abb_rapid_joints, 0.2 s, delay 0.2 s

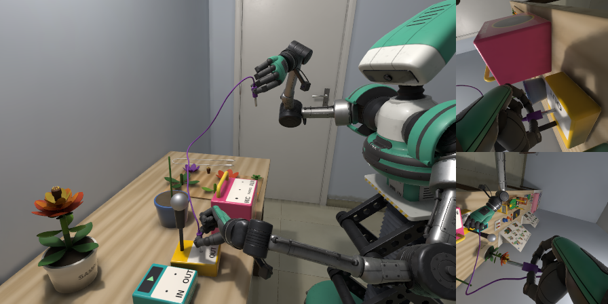R joints 87 24 -40 113 57 -78 -43, 528 21 439, 88 6 -48, -7 100 0, 2, tips 17 34 106, 20 58 107, 6 45 63, -10 43 56, -22 42 50. L joints 39 37 -23 81 95 -46 -129, 673 205 84, 88 -16 -44, 17 99 -2, 3, tips 18 -33 106, 20 -58 108, 6 -46 62, -10 -43 56, -22 -42 50. Torso joints 212. Base. Camera 583 790 527, 1 -94 -33, -100 -1 1
T_ROB_R: MoveAbsJ [86.8,23.6,-40.3,112.9,57.3,-77.9,-43.2], vmax, fine, tool0;
T_ROB_R: g_MoveTo 2.5;
T_ROB_R: Set_thumb [17.4,34.1,105.7];
T_ROB_R: Set_index [19.5,58.3,107.4];
T_ROB_R: Set_middle [6.5,44.9,62.5];
T_ROB_R: Set_ring [-10.0,42.6,55.7];
T_ROB_R: Set_little [-21.9,42.0,50.4];
T_ROB_L: MoveAbsJ [39.3,37.1,-22.7,81.2,95.4,-46.5,-128.7], vmax, fine, tool0;
T_ROB_L: g_MoveTo 3.2;
T_ROB_L: Set_thumb [18.3,-33.4,106.4];
T_ROB_L: Set_index [19.6,-57.5,108.1];
T_ROB_L: Set_middle [6.4,-45.7,61.9];
T_ROB_L: Set_ring [-10.1,-43.2,55.7];
T_ROB_L: Set_little [-21.8,-42.1,50.3];
Set_torso [211.8];
Set_base [0.0,0.0,0.0];

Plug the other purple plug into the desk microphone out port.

T_ROB_R: MoveAbsJ [86.8,23.6,-40.3,112.9,57.3,-77.9,-43.3], vmax, fine, tool0;
T_ROB_R: g_MoveTo 0.0;
T_ROB_R: Set_thumb [18.5,40.7,102.1];
T_ROB_R: Set_index [20.4,50.3,103.2];
T_ROB_R: Set_middle [6.5,44.7,62.8];
T_ROB_R: Set_ring [-10.2,42.8,55.5];
T_ROB_R: Set_little [-21.3,41.6,50.7];
T_ROB_L: MoveAbsJ [36.4,36.2,-20.0,80.6,98.7,-45.8,-134.0], vmax, fine, tool0;
T_ROB_L: g_MoveTo 0.1;
T_ROB_L: Set_thumb [19.1,-40.7,103.0];
T_ROB_L: Set_index [20.4,-48.5,103.1];
T_ROB_L: Set_middle [6.5,-45.3,62.3];
T_ROB_L: Set_ring [-10.3,-43.4,55.6];
T_ROB_L: Set_little [-22.0,-42.0,50.0];
